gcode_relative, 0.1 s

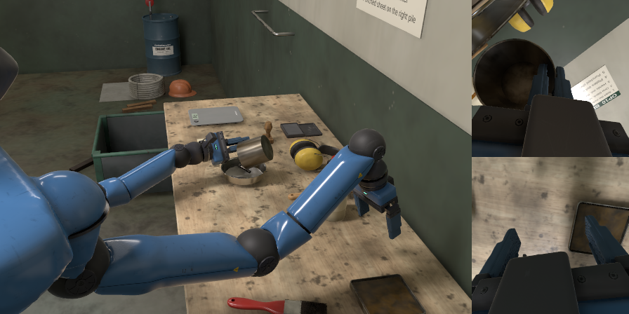R 687 -525 147, 27 -14 -95, -45 -89 0, 94. L 892 -9 124, 82 -57 3, 36 56 74, 11. Camera -264 -784 812, 72 51 -47, 57 -82 0

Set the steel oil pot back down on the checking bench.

T2 G91 G1 X-8.5 Y-6.7 Z6.8 A3.0 B-1.5 C-1.5 S1.0
